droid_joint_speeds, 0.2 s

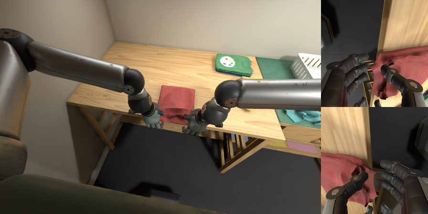R joints 93 32 -107 123 -63 -26 -7, 482 -63 37, 33 19 -92, -94 -1 -34, 24, tips 0 -22 145, 23 20 146, 0 20 147, -23 20 147. L joints 97 35 -111 124 -60 -25 -9, 485 88 37, 34 -18 -92, 94 -1 35, 24, tips 0 22 145, 23 -20 146, 0 -20 147, -23 -20 146. Torso joints 660. Base. Head 10 52. Camera 129 13 599, 60 11 -79, 17 -99 0

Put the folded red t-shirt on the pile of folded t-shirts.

[0.10, -0.02, 0.02, 0.23, -0.15, -0.02, 0.28, 0.77, 0.000, 0.000, 0.000, 0.000, 0.000, 0.000, 0.000, 0.000, 0.000, 0.000, 0.000, 0.000, 0.08, 0.01, 0.04, 0.26, -0.14, -0.06, 0.25, 0.77, 0.000, 0.000, 0.000, 0.000, 0.000, 0.000, 0.000, 0.000, 0.000, 0.000, 0.000, 0.000, 0.012, 0.000, 0.000, 0.00, 0.00, 0.00]
